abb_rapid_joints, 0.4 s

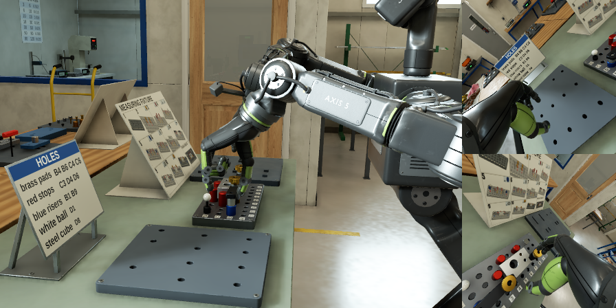R joints 112 -3 -103 85 95 -112 151, 443 13 139, 1 0 -100, 36 -93 0, 70, tips 15 4 124, 24 90 125, 6 89 125, -10 41 65, -22 39 58. L joints 82 89 -65 117 85 -70 20, 423 385 156, 0 0 -100, -99 17 0, 28, tips 15 -17 124, 15 -77 125, 6 -43 75, -10 -40 66, -22 -39 60. Torso joints 408. Base. Camera 296 1172 399, 14 -96 -22, -99 -15 2
T_ROB_R: MoveAbsJ [112.0,-2.9,-102.5,84.9,95.4,-111.6,150.7], vmax, fine, tool0;
T_ROB_R: g_MoveTo 70.5;
T_ROB_R: Set_thumb [14.9,3.9,124.1];
T_ROB_R: Set_index [23.8,89.6,124.8];
T_ROB_R: Set_middle [6.0,89.2,125.3];
T_ROB_R: Set_ring [-9.9,40.8,64.5];
T_ROB_R: Set_little [-21.7,39.5,58.1];
T_ROB_L: MoveAbsJ [82.0,88.8,-64.8,117.3,85.3,-70.4,20.1], vmax, fine, tool0;
T_ROB_L: g_MoveTo 28.2;
T_ROB_L: Set_thumb [15.1,-17.0,124.4];
T_ROB_L: Set_index [15.4,-76.9,125.2];
T_ROB_L: Set_middle [6.2,-43.4,74.5];
T_ROB_L: Set_ring [-9.6,-40.3,65.7];
T_ROB_L: Set_little [-21.6,-39.3,59.5];
Set_torso [407.6];
Set_base [0.0,0.0,0.0];

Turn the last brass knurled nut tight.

T_ROB_R: MoveAbsJ [123.2,14.8,-106.4,109.9,88.8,-96.7,128.1], vmax, fine, tool0;
T_ROB_R: g_MoveTo 70.6;
T_ROB_R: Set_thumb [14.9,3.4,124.0];
T_ROB_R: Set_middle [5.8,89.3,124.9];
T_ROB_R: Set_ring [-9.9,39.9,65.8];
T_ROB_R: Set_little [-21.2,39.6,58.8];
T_ROB_L: MoveAbsJ [82.0,88.8,-64.7,117.2,85.4,-70.5,19.9], vmax, fine, tool0;
T_ROB_L: Set_thumb [15.1,-16.6,124.3];
T_ROB_L: Set_index [15.5,-77.8,124.8];
T_ROB_L: Set_middle [6.2,-43.4,74.6];
T_ROB_L: Set_ring [-9.7,-40.2,65.7];
T_ROB_L: Set_little [-21.4,-39.4,59.5];
Set_base [0.0,-0.1,0.0];
